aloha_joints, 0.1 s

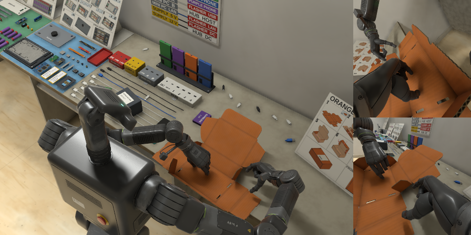R joints 35 49 -40 70 112 -63 -42, 467 -271 828, -24 46 -85, 75 64 13, 51, tips 15 2 125, 15 92 125, 6 44 74, -10 40 66, -21 39 60. L joints 38 13 -57 89 53 -62 -47, 419 -68 797, 24 -3 -97, 8 100 -1, 33, tips 13 -12 124, 15 -77 125, 6 -44 73, -10 -40 65, -22 -39 58. Torso joints 331. Base. Camera -507 -666 2299, 54 41 -73, 58 -81 -3
[0.658, 0.234, -1.002, 1.545, 0.933, -1.078, -0.816, 0.34, 0.013, -0.012, 0.124, 0.015, -0.077, 0.125, 0.006, -0.044, 0.073, -0.010, -0.040, 0.065, -0.022, -0.039, 0.058, 0.603, 0.858, -0.701, 1.226, 1.946, -1.094, -0.731, 0.53, 0.015, 0.002, 0.125, 0.015, 0.092, 0.125, 0.006, 0.044, 0.074, -0.010, 0.040, 0.066, -0.021, 0.039, 0.060, 0.331, 0.000, 0.000, 0.000]

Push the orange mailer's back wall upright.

[0.642, 0.236, -1.003, 1.508, 0.959, -1.050, -0.860, 0.32, 0.015, -0.015, 0.124, 0.015, -0.077, 0.126, 0.006, -0.044, 0.074, -0.010, -0.040, 0.065, -0.021, -0.039, 0.058, 0.599, 0.825, -0.709, 1.169, 1.968, -1.079, -0.608, 0.53, 0.015, 0.003, 0.125, 0.015, 0.092, 0.125, 0.006, 0.044, 0.074, -0.010, 0.040, 0.066, -0.021, 0.039, 0.060, 0.331, 0.000, 0.000, 0.000]
